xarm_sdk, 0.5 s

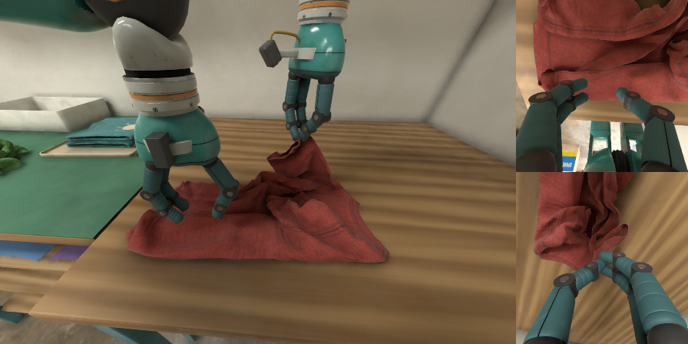R 495 -44 134, 0 0 -100, 86 51 0, 0, tips 0 -2 145, 12 5 147, -12 4 147. L 363 115 61, -1 1 -100, 4 -100 -1, 40, tips 0 29 145, 12 -28 146, -12 -28 146. Base. Head 6 36. Camera 195 9 255, 81 8 -58, 10 -100 0
right.set_servo_cartesian([495.1, -43.6, 134.3, -179.8, 0.1, 120.4])
right.set_gripper_position(0)
right.move_thumb(0.0, -2.2, 145.4)
right.move_index(11.5, 4.7, 146.6)
right.move_middle(-11.5, 4.5, 146.8)
left.set_servo_cartesian([362.6, 115.0, 60.8, -179.6, 0.4, 2.4])
left.set_gripper_position(270)
left.move_thumb(0.0, 29.2, 145.4)
left.move_index(11.5, -28.3, 146.4)
left.move_middle(-11.5, -27.7, 146.5)
base.move(0.0, 0.0, 0.0)
head.move(5.7, 35.6)

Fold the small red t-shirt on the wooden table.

right.set_servo_cartesian([515.0, -46.0, 129.6, -179.8, 0.2, 120.3])
right.move_thumb(0.0, 24.7, 127.4)
right.move_index(11.5, -16.2, 135.0)
right.move_middle(-11.5, -17.9, 134.4)
left.set_servo_cartesian([365.7, 88.8, 26.7, -179.7, 0.3, 2.4])
left.set_gripper_position(272)
left.move_thumb(0.0, 29.7, 145.2)
left.move_index(11.5, -28.1, 146.2)
left.move_middle(-11.5, -27.6, 146.5)
